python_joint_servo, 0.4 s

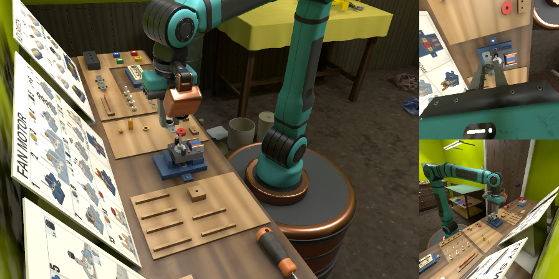R joints -11 -3 101 0 82 -69, 619 107 120, 0 -1 -100, -98 17 0, 21. Camera 964 728 565, -49 -66 -57, -82 56 7
arm.servo_j([-0.192, -0.048, 1.764, -0.007, 1.423, -1.203])
arm.gripper.move(0.021)

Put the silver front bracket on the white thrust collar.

arm.servo_j([-0.239, -0.063, 1.793, 0.001, 1.412, -1.157])
arm.gripper.move(0.015)
